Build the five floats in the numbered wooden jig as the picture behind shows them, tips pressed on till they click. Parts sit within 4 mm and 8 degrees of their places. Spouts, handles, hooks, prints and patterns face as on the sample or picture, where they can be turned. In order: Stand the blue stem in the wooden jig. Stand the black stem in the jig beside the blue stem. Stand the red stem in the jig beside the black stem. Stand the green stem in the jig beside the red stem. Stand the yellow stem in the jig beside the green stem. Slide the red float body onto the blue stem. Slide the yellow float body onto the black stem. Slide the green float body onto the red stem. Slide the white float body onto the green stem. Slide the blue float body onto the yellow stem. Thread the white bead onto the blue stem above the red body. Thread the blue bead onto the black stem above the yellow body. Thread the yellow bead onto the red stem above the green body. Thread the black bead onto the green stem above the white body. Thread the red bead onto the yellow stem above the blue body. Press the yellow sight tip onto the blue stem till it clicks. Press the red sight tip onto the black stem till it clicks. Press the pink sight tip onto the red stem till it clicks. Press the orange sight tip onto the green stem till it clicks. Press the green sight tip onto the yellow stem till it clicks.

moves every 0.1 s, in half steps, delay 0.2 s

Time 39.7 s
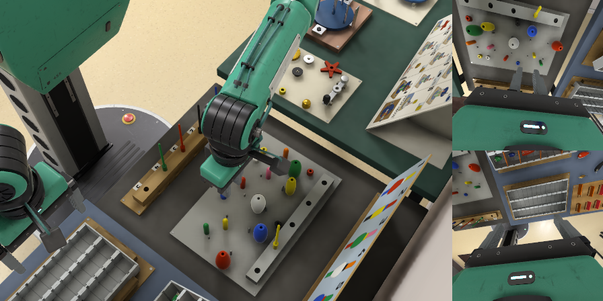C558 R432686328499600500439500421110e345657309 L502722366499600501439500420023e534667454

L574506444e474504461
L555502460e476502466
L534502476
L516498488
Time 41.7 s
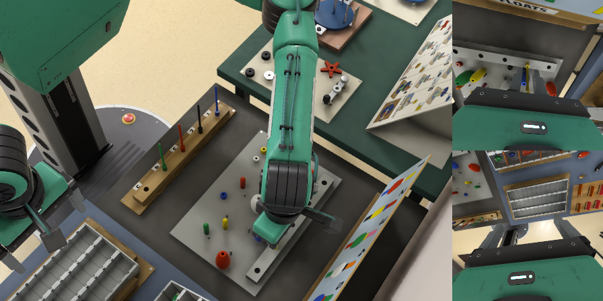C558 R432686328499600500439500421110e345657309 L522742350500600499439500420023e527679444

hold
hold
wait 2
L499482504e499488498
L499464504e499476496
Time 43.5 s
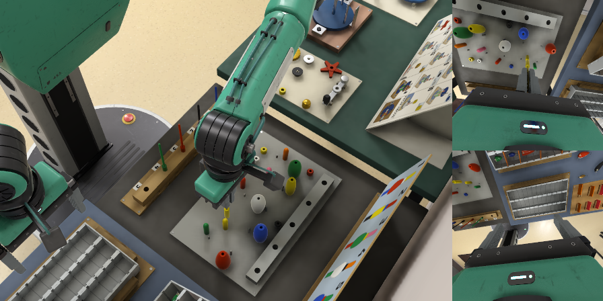C558 R432686328499600501439500421110e345656309 L495726364501600499439500420004e531669450

L401504548
L403506547
L411504543e484504477
L422502540e482496476
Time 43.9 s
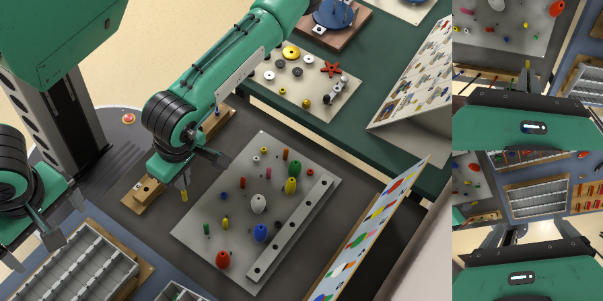C558 R432686328499600500439500421110e345655309 L473728374500600500439500420004e530669448

L441502531
L461500520
L482498512
hold
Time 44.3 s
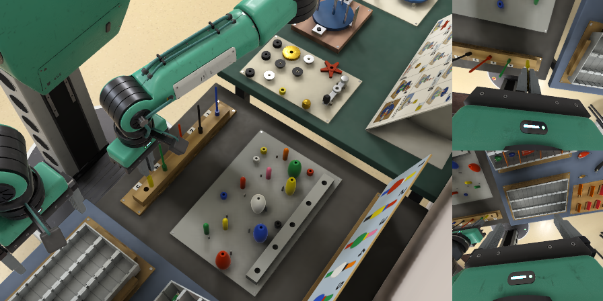C558 R432686328499600501439500421110e345657309 L457729382500600500439500420004e526669443

hold
hold
L498510501
L497522503
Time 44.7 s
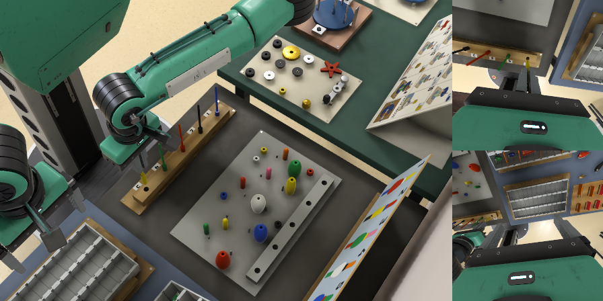C558 R432686328499600500439500421110e346657309 L454729383500600500439500420004e526669442

L497528503
L497528503
L499524502
L499518502
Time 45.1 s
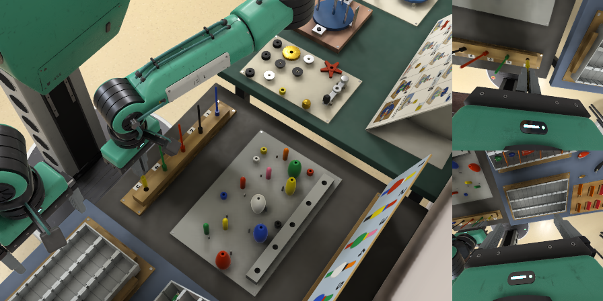C558 R432686328499600500439500421110e345657309 L454733383500600500439500420004e526672442

L499510504
hold
hold
hold
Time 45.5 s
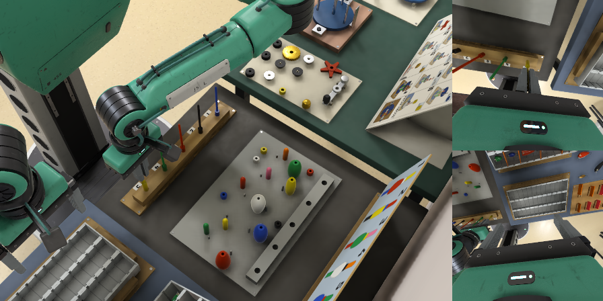C558 R432686328499600500439500421110e345657309 L454738383500600500439500420004e525674442

L499504502
L499512502
L499516502
L499516502500500500516
L499510502
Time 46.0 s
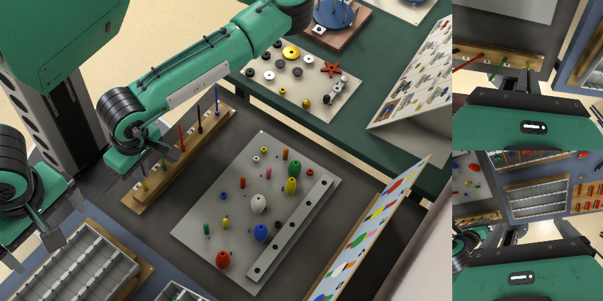C558 R432686328499600500439500421110e345657309 L454739383500600500439500420004e525675442

hold
hold
hold
hold
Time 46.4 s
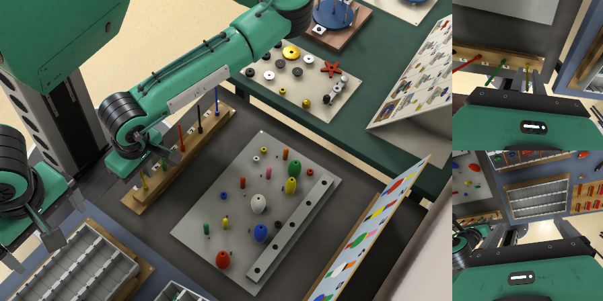C558 R432686328499600500439500421110e345657309 L454742383500600500439500420020e525677442

hold
L499482504
L499460502
L501436502
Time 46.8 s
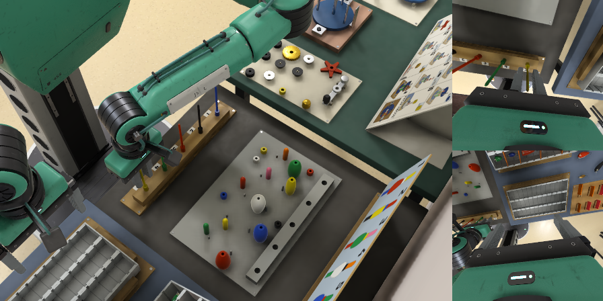C558 R432686328499600500439500421110e345657309 L454742383500600500439500420020e525677442

L501422502e501456502
L504430499500502500500e499460502
L513450491500504500500e499474502
L531480471500512500500e501496502
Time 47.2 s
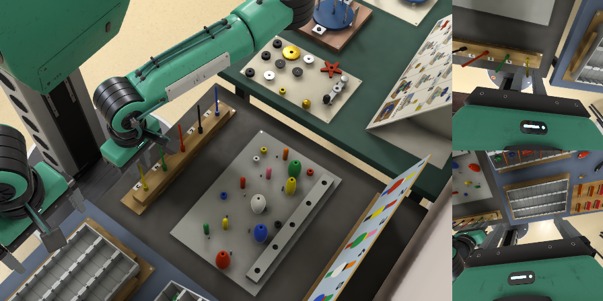C558 R432686328499600501439500421110e345657309 L454730383500600500439500420020e526670442

L551500452500520500528e500504500
L567520440500526500500e502518501
L573528434500532500500e496522493
L574534432500536500500e491524487
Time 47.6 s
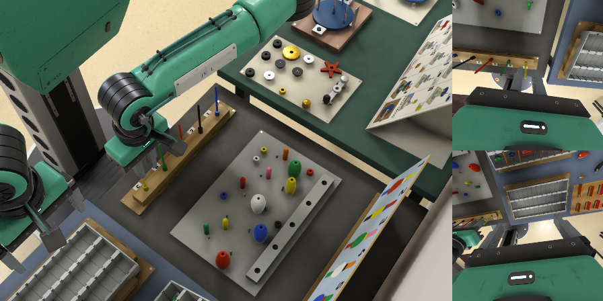C558 R432686328499600500439500421110e345657309 L460724377500600500433500426023e526667443

L574536432498538499500e490528485
L574536432498538499500e485526479
L574536430498538499500e480520476
L571536435498532499500
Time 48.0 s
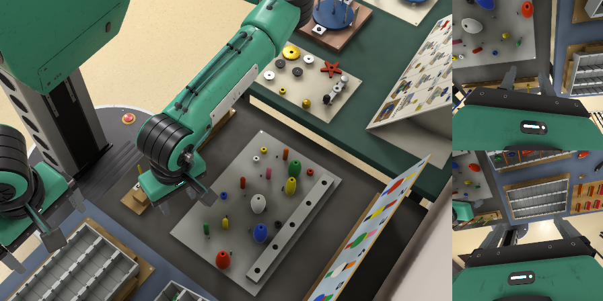C558 R432686328499600500439500421110e345657309 L476731362499600501416500445048e525672441

L565530440498526499500
L548522456499518498500
L529514473499510498500
L512506489
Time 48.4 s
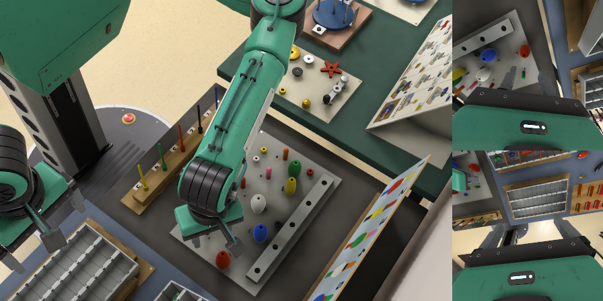C558 R432686328499600500439500421110e346657309 L491738347499600501406499467048e520677436

L505500497498500499500
hold
hold
Re500490500 L497514503e494504498
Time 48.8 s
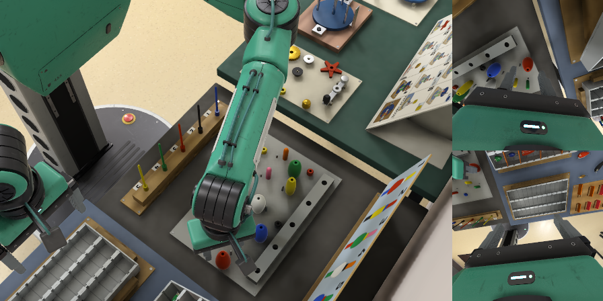C558 R432686328499600500439500421110e346657309 L495740343500600500404500471048e518678433

L497534503e494514498
L499552502
L499564502
L499552502
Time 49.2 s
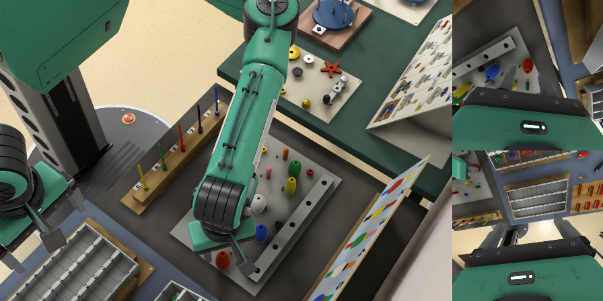C558 R432686328499600501439500421110e345656309 L495744343500600500404500471048e518679433

L499536502
L499518504
hold
hold
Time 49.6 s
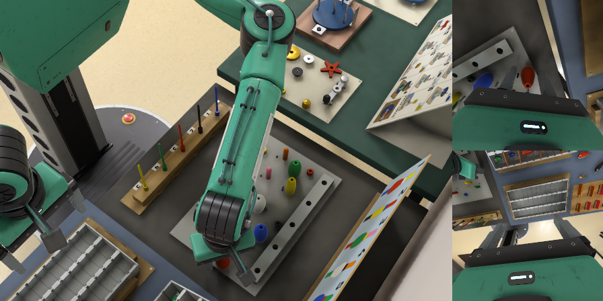C558 R432686328499600501439500421110e345656309 L496755343500600500404500471048e516686433

L499496502498500499460
L499498502498500499460
L499498502500500500460
L499498502500500500470
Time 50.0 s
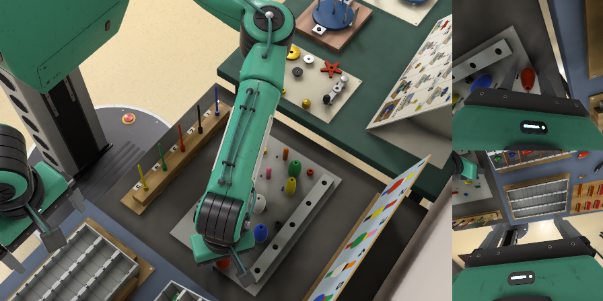C558 R432686328499600500439500421110e345656309 L496756343500600500404500471047e516687433

hold
hold
L499480504
L499462510500498500500
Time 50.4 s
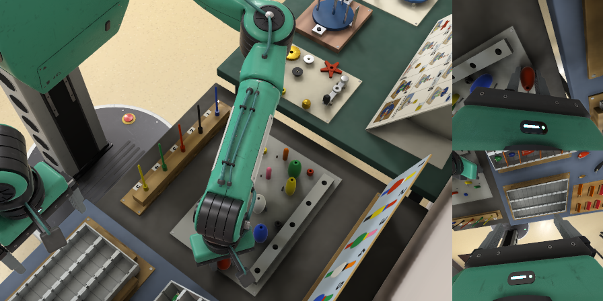C558 R432686328499600500439500421110e345656309 L496756343500600500404500471029e516687433

L499444531500492500500e525466522
L498436558500488500500e542460541
L497438582500484500500e552462557
L495448598502480501500
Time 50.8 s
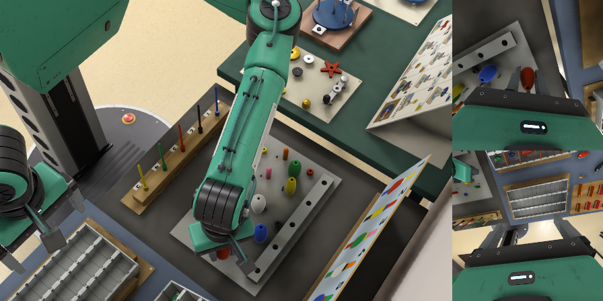C558 R432686328499600501439500421110e345656309 L495748347501600499405500467029e519682435

L496458607501478502500
L496462609501478502500
L494466609502476501500
L493466610502476501500e540480578
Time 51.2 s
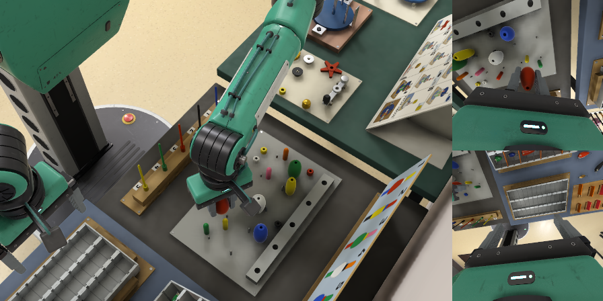C558 R432686328499600501439500421110e345656309 L495737367500600499411500454029e532675450

Re502500499 L493464610502476501500e534476583
L496464609502476501500e530478584
L495466611502474501500e527484587
L495466611501476502500e522484590
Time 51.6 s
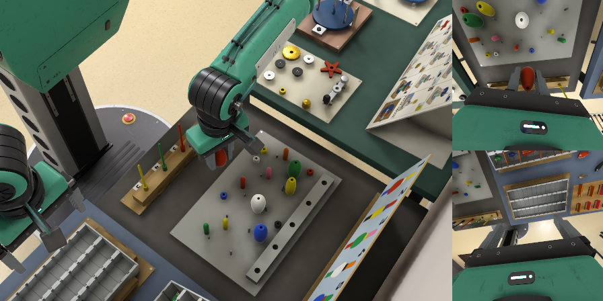C558 R432686328499600501439500421110e345656309 L493730390500600499420500439029e540671468

L495464611501478502500
L494466609502480501500
L493466602502482501500
L495472590502486501500
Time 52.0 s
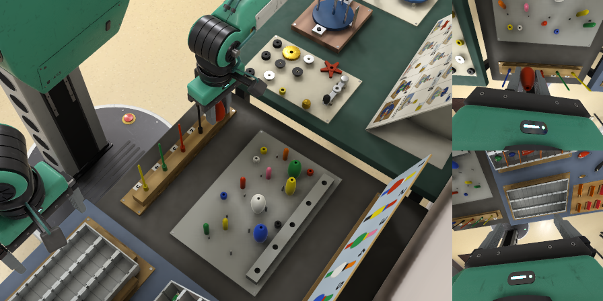C558 R432686328499600501439500421110e345657309 L493723413500600500432499427029e545667487

L497480570500490500500
L497486545
L500492523502498501500
hold
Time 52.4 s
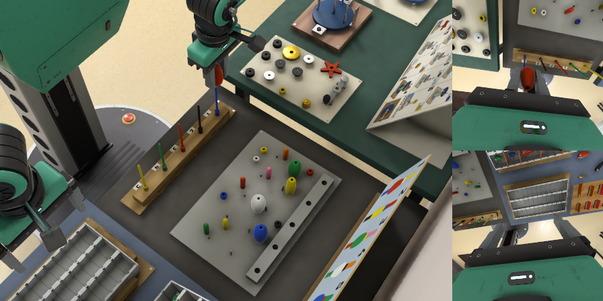C558 R432686328499600500439500421110e345657309 L492718430500600499439499421029e546664504

hold
hold
L497510503
L494522505
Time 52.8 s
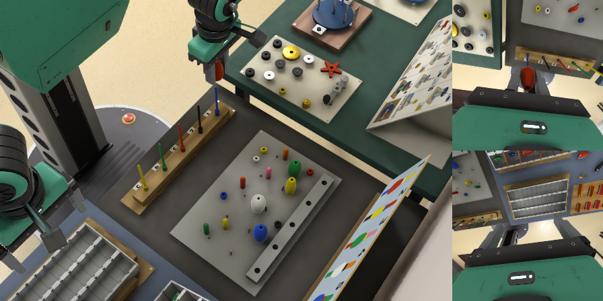C558 R432686328499600501439500421110e345656309 L492717431500600500439500421029e546664507

L496530505
L498530501
L499526502
L499520502e500504500
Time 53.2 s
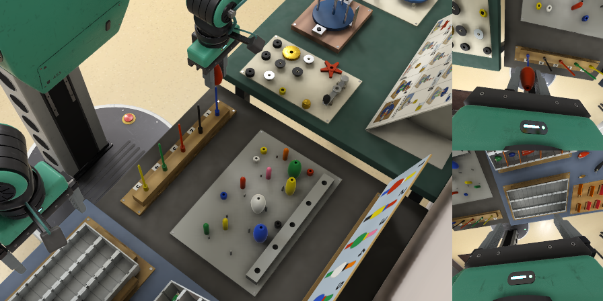C558 R432686328499600500439500421110e345656309 L491722432500600501439500421029e547666507

L499510502498500499500e501500504
hold
hold
hold
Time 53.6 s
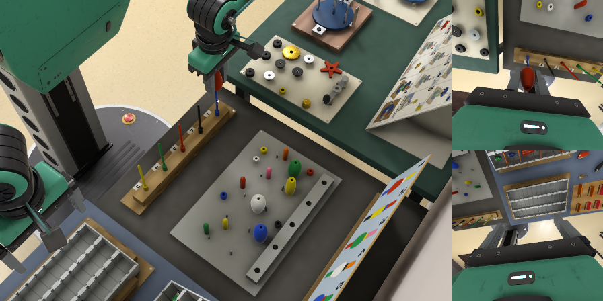C558 R432686328499600500439500421110e345657309 L491726432500600500439500421029e547668507

L499512502
L499526502
L499544502
L499556502
L499564504
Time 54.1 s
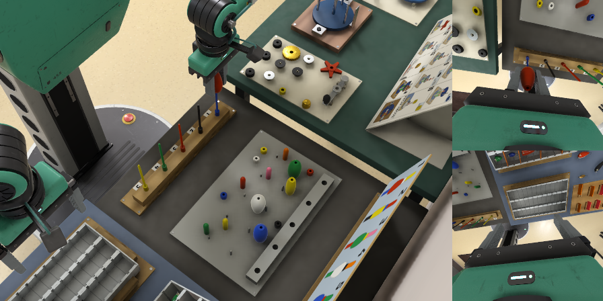C558 R432686328499600500439500421110e345657309 L491729432500600500439500421029e547670506

L499562502
L499550502
L498534501500500500516
L498516501
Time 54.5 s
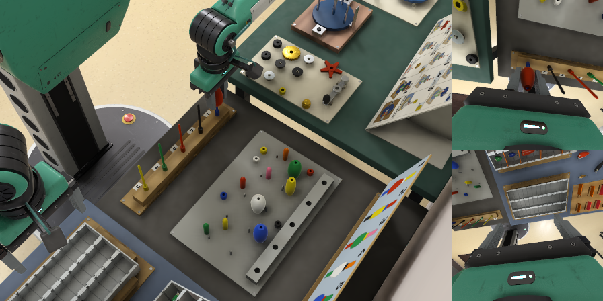C558 R432686328499600500439500421110e345657309 L492742432500600500439500421029e547678506

L499506502
hold
hold
hold
